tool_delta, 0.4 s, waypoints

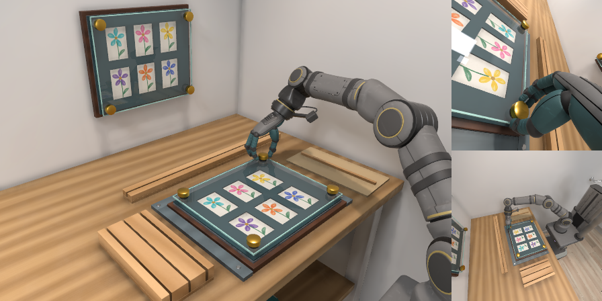R 108 460 883, 0 100 0, -96 1 -29, 27, tips 12 19 104, 19 58 105, 5 59 105. Base. Camera 511, 1 45 89, 100 -2 0

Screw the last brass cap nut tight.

R500499501500500482499t500501500i500500500m500500500 B500500500
